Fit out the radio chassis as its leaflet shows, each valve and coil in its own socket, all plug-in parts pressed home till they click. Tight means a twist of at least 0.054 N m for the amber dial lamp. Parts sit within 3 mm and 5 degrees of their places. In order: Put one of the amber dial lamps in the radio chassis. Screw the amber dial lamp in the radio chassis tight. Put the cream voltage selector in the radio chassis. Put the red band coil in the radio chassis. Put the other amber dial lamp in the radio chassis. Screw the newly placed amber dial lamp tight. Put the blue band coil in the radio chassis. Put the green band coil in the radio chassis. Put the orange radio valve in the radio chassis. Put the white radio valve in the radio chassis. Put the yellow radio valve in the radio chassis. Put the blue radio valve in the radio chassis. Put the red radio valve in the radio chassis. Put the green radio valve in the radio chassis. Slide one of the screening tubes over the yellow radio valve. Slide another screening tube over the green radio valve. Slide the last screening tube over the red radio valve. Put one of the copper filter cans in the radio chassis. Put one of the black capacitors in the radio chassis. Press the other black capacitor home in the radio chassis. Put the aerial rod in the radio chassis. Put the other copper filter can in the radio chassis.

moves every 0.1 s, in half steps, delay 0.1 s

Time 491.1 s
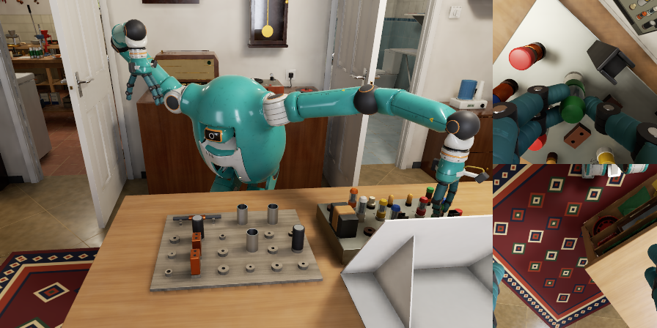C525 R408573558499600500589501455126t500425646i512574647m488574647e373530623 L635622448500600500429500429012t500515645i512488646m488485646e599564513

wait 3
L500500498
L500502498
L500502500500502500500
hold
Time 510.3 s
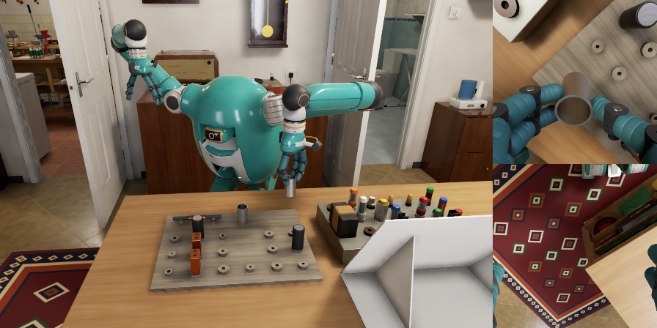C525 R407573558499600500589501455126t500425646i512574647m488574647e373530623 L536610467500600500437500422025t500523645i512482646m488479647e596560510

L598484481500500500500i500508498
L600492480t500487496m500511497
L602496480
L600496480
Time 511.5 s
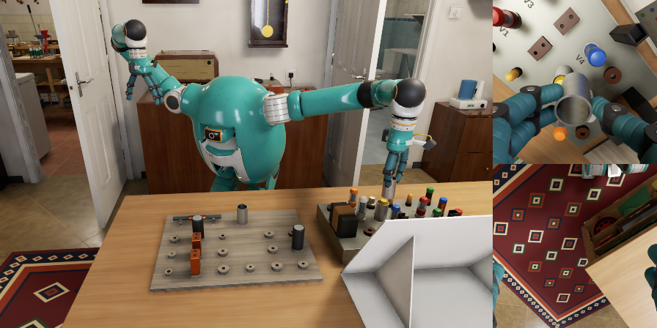C525 R407573558499600500589501455126t500425646i512574647m488574647e373530623 L605603454500600501438500422024t500522645i512482646m488479647e605563526

L600500478500498498500
L598504479500498498500
L586512482
L568518484
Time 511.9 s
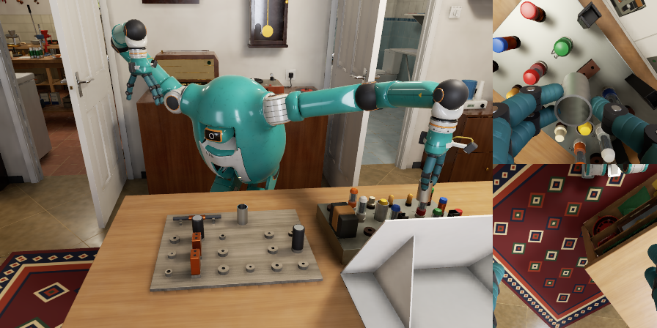C525 R408573558499600500589501455126t500425646i512574647m488574647e373530623 L627604450499600501439500421024t500522645i512482646m488479647e602562518

L543520490
L521520493
L510514498
hold
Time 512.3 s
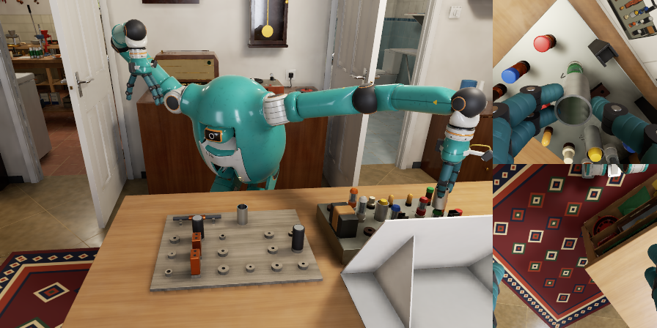C525 R408573558499600500589501455126t500425646i512574647m488574647e373530623 L635608448500600501439500421024t500522645i512482646m488479647e597563511

hold
hold
L501500496505500503500
L501498496509500504500
L499502496
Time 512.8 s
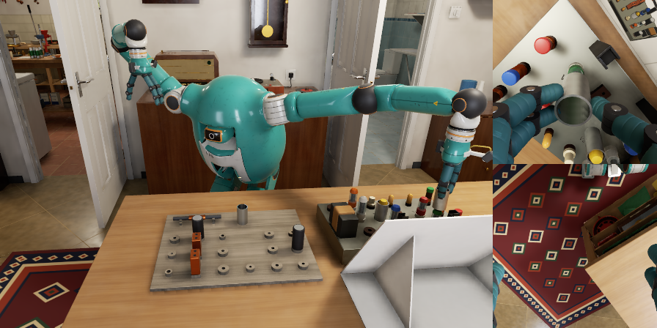C525 R408573558499600500589501455126t500425646i512574647m488574647e373530623 L635609448499600502439501421024t500522645i512482646m488479647e596563508

L500510500
L500522500502500500500
L500534500
L500544498
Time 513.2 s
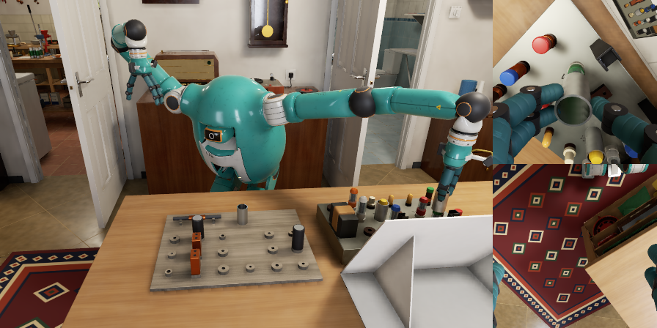C525 R408573558499600500589501455126t500425646i512574647m488574647e373530623 L635611448498600505439503421024t500522645i512482646m488479647e593564505

L502548501
L500544502
L500536502
L500526500
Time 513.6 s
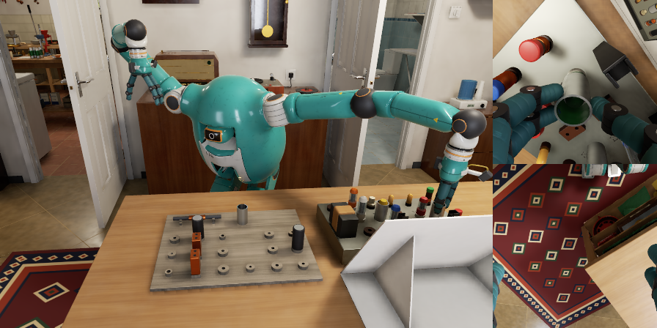C525 R408573558499600500589501455126t500425646i512574647m488574647e373530623 L635621448499600506439504421024t500522645i512482646m488479647e595565507

L500518500
L500514498
L500512500
L500508500
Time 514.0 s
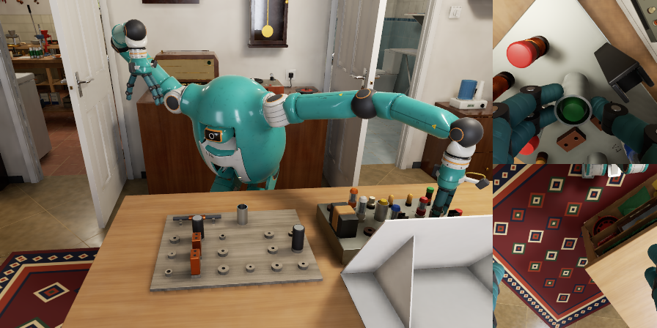C525 R407573558499600500589501455126t500425646i512574647m488574647e373530623 L635625448499600505439503421024t500522645i512482646m488479647e596566507

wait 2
L500500500t500491497i500506498m500509497
Lt500497499i500502499m500503499
L500498500t500501500i500499500m500499500
L500496500t500502500i500498500m500498500
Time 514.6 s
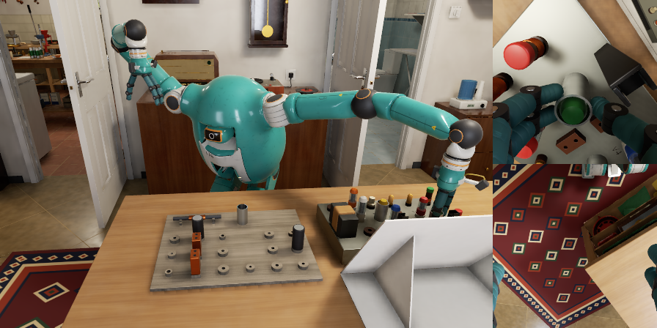C525 R407573558499600500589501455126t500425646i512574647m488574647e373530623 L635626448499600505439503421025t500522645i512481646m488479647e596566507

L500488500t500503500i500497500m500497500
L500476500t500504500i500496500m500496500
L500458500t500504500i500494500m500496500
L492444502500498500500t500502500
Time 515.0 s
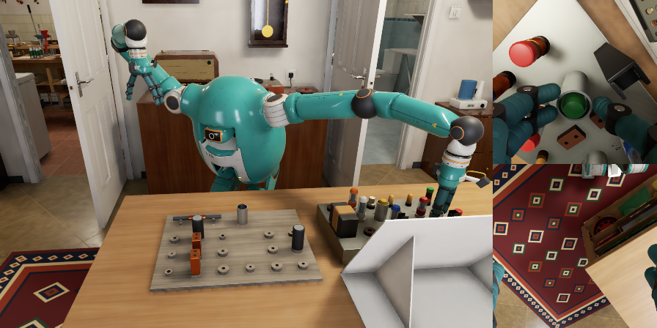C525 R408573558499600500589501455126t500425646i512574647m488574647e373530623 L635623448499600505439503421031t500526645i512478646m488476647e596566507

L464442504500496502500t500501500i500496500
L436446509500496500500
L415462514500496498500e535492560
L404484519498496500500e532502556
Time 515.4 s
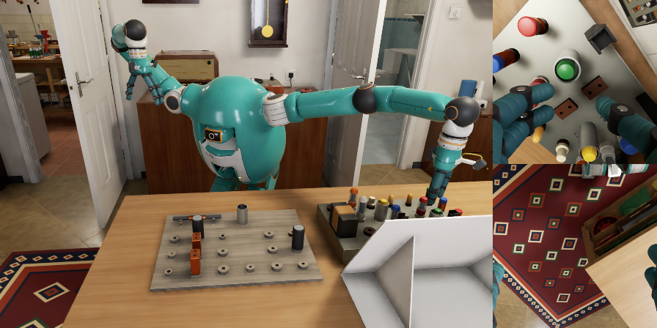C525 R408573558499600500589501455126t500425646i512574647m488574647e373530623 L628611449498600505440503420037t500528645i512473646m488473647e599562513

L395500517498496500500e523502546
L394508519500494500500e515502529
L391512518500494502500e509502519
L393514517500494502500e504502509
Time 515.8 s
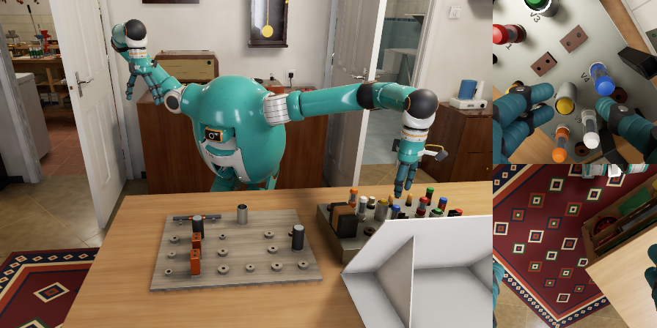C525 R408573558499600500589501455126t500425646i512574647m488574647e373530623 L605609452500600503443503418038t500528645i512473646m488473647e604563524

L393514517500496502500e500500500
L395514517500496502500e499502494
L395514517500494502500
L393512517500494502500
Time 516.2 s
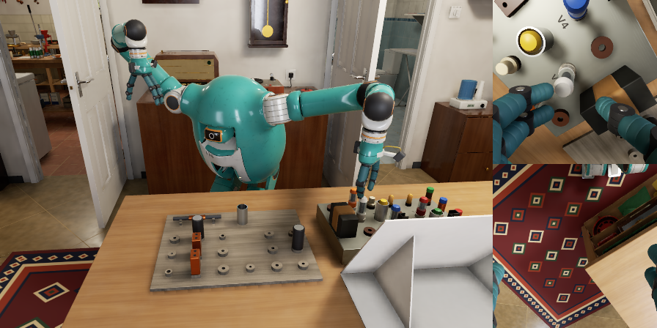C525 R408573558499600500589501455126t500425646i512574647m488574647e373530623 L582612456500600503447502415038t500528645i512473646m488473647e605563524

L395514519500496502500
L395512519500496500500
L393512517500494500500
L395512517
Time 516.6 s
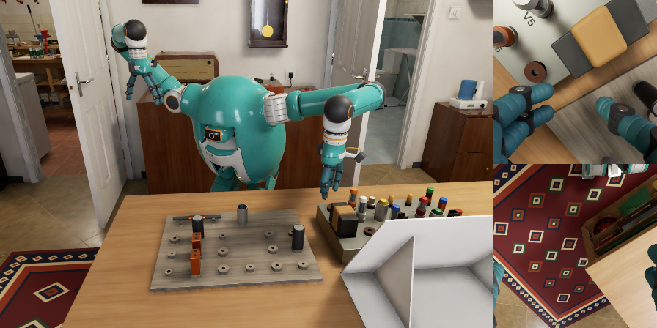C525 R408573558499600500589501455126t500425646i512574647m488574647e373530623 L559615460500600502450502414038t500528645i512473646m488473647e602562518

L395512517499496502500
L395510517498494500500
L395512517500494500500
L395514517500494500500
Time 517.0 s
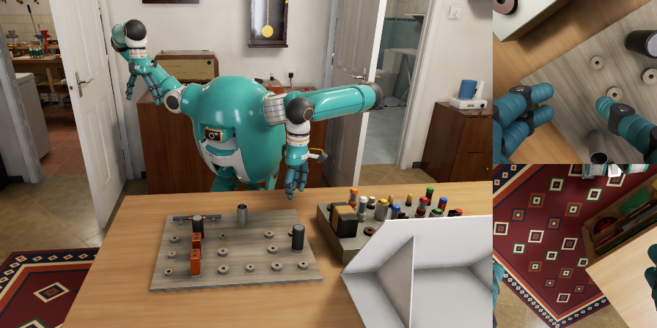C525 R408573558499600500589501455126t500425646i512574647m488574647e373530623 L535618463500600501453501412038t500528645i512473646m488473647e594561507

L397516518e441494442
L397518518498496500500e433492444
L409522515498496500500
L429528511498496500500
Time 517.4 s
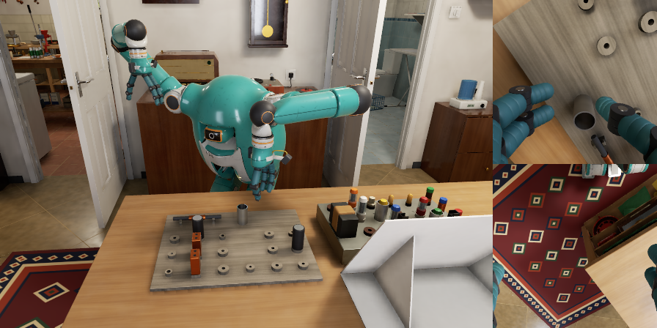C525 R408573558499600500589501455126t500425646i512574647m488574647e373530623 L512621467500600501457501410038t500528645i512473646m488473647e580560494

L452528507
L474526504500498502500
L490518502
hold
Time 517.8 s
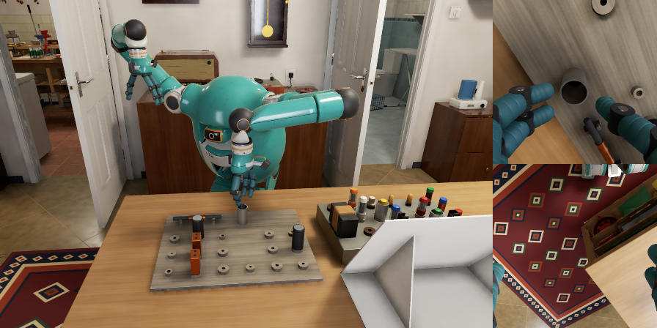C525 R407573558499600500589501455126t500425646i512574647m488574647e373530623 L500627469500600500459500409038t500528645i512473646m488473647e571561487

hold
L502508500
L502518500
L502526500
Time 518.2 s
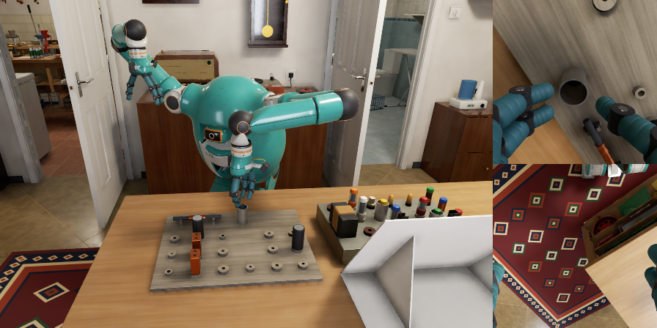C525 R407573558499600500589501455126t500425646i512574647m488574647e373530623 L500629469500600500459500409038t500528645i512473646m488473647e571562487

L500530500
L500526500
L500520500
L500512500
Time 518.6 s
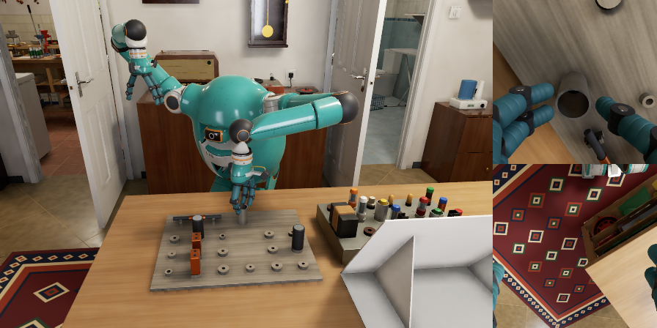C525 R407573558499600500589501455126t500425646i512574647m488574647e373530623 L500634469500600500459500409038t500528645i512473646m488473647e571564486

hold
hold
hold
Lt500495500i500505500m500506500
L502502500
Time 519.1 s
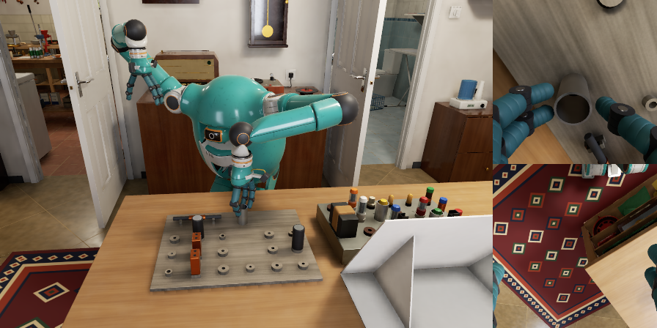C525 R407573558499600500589501455126t500425646i512574647m488574647e373530623 L500636469500600500459500409038t500528645i512473646m488473647e571564486

Lt500495500
Lt500495500i500505500m500506500
Lt500501500i500505500m500501500
Lt500501500
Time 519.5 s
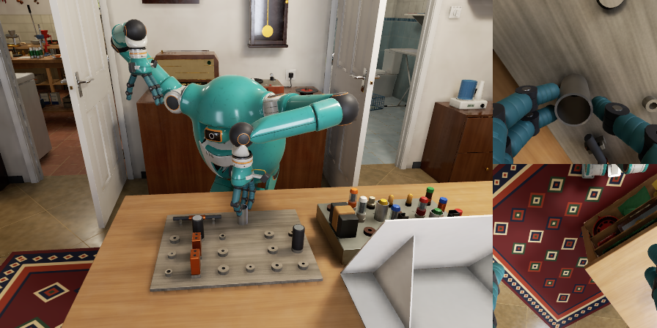C525 R407573558499600500589501455126t500425646i512574647m488574647e373530623 L501636469500600500459500409027t500523646i512479646m488478647e571564486

L500492500t500498500i500499500m500503499
L504480499t500492498i500502499m500506498
L520466499t500488496i500505498m500509497
L541458499i500507498
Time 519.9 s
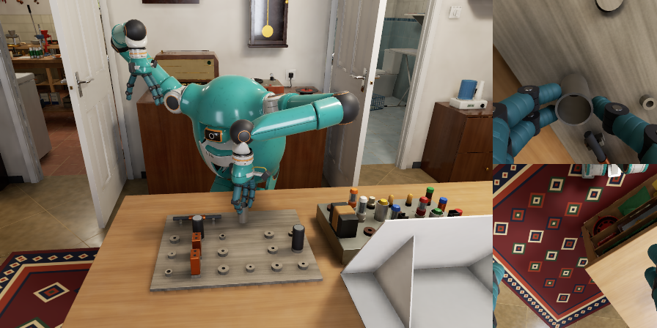C525 R407573558499600500589501455126t500425646i512574647m488574647e373530623 L502633469500600500459500409026t500522646i512480646m488479647e572564486

L567458496500502500500
L590460497t500491497m500510497
L598462495500502500500i500507498
L600466497
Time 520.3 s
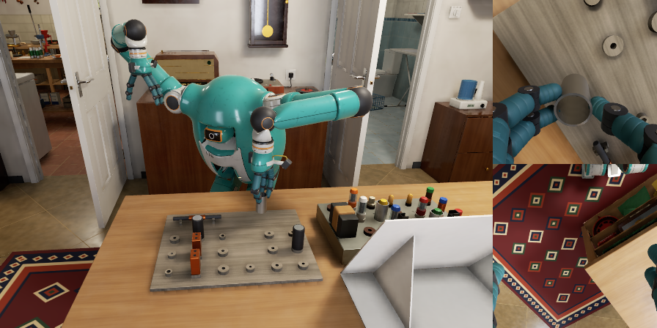C525 R408573558499600500589501455126t500425646i512574647m488574647e373530623 L518624468500600500458500409025t500521645i512480646m488479647e584561496

L602468496500502500500t500490497
L600470495
L600472495501504498500i500508498
L601470494t500489497m500511497e539510561
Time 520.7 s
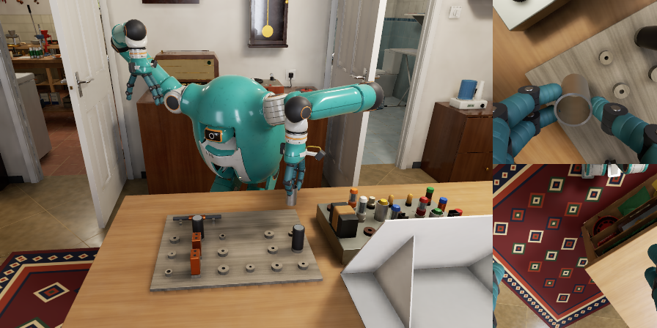C525 R408573558499600500589501455126t500425646i512574647m488574647e373530623 L540617467499600500456500410024t500521645i512480646m488479647e597561511

L602470496500502500500
L601472494500502500500
L601472494t500488495i500508497
L600470495500502498500t500487495i500509497m500511496
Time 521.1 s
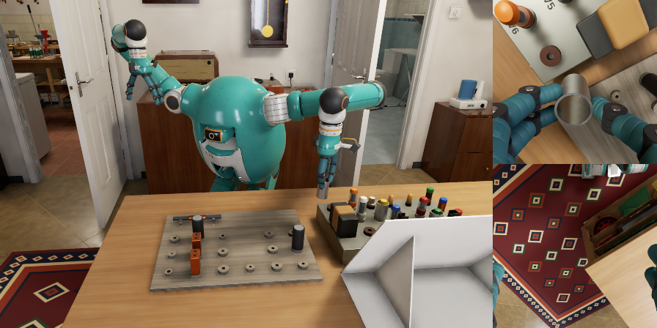C525 R408573558499600500589501455126t500425646i512574647m488574647e373530623 L563611467499600500455500411024t500522645i512481646m488480647e605563525

L600470497e515510536
L602470496500502498500e511510528
L601472494500502500500e506496525
L601474494500502500500e501484520
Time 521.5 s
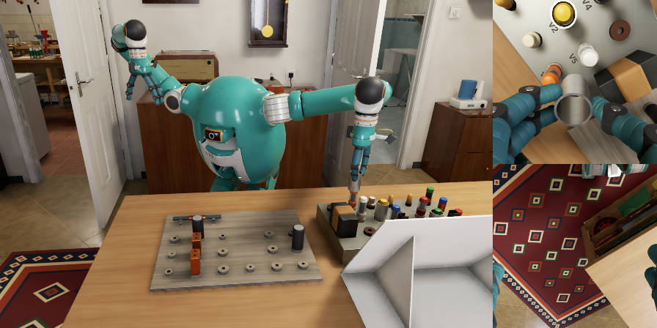C525 R408573558499600500589501455126t500425646i512574647m488574647e373530623 L585604466499600500453500412024t500521645i512481646m488480647e608565533

L600472495500502498500e497476515
L600472497500502498500e494472510
L602476496500502498500e494476499
L604484496500502498500
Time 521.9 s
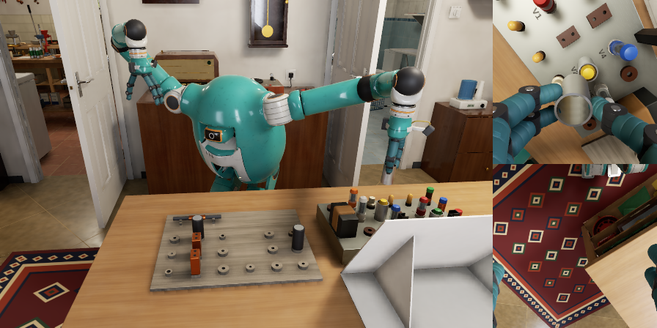C525 R407573558499600500589501455126t500425646i512574647m488574647e373530623 L608598465499600500452500412024t500521645i512481646m488480647e608560536

L601500494500502498500
L596518496500502498500
L569540496
L542552496500502498500
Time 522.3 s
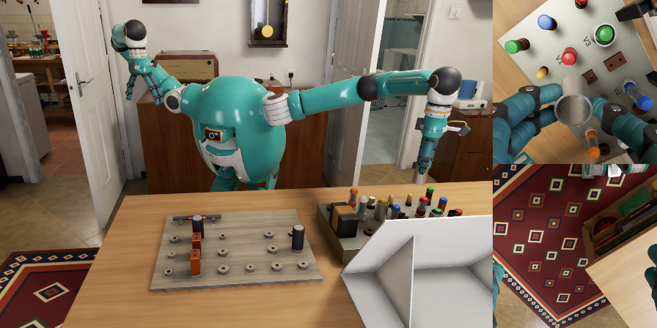C525 R408573558499600500589501455126t500425646i512574647m488574647e373530623 L629599465499600500451500413024t500521645i512481646m488480647e606558533

L520548497
L506534499e505512503
L502518500
hold
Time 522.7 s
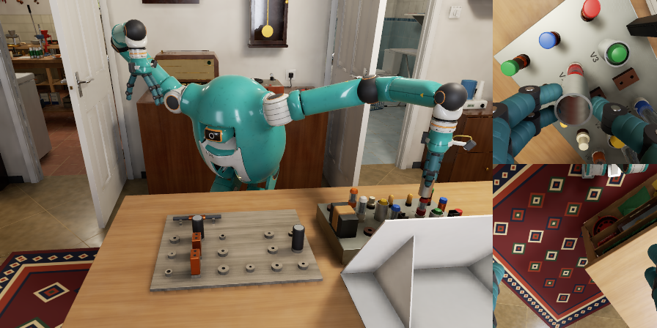C525 R407573558499600500589501455126t500425646i512574647m488574647e373530623 L633608464500600500450500413024t500521645i512481646m488480647e607560532

hold
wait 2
L500500498501500498500
L500502498
L500508498
